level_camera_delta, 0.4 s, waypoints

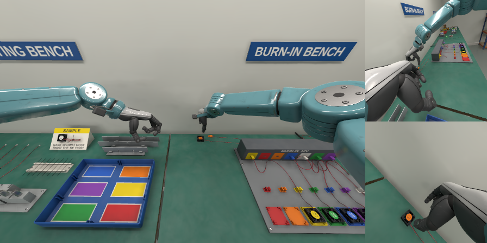R 104 415 513, -1 100 3, -11 -3 99, 34, tips 15 13 124, 15 80 125, 6 44 74. L -117 320 320, 32 87 -37, -79 3 -61, 14, tips 17 -26 106, 17 -67 108, 6 -43 74. Base. Head 0 37. Camera 517, 0 60 80, 100 0 0

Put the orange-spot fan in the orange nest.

R503579509500524500499t500501500m500500499 L508495492482480485501t500500500i500500500m500500500 B500500500
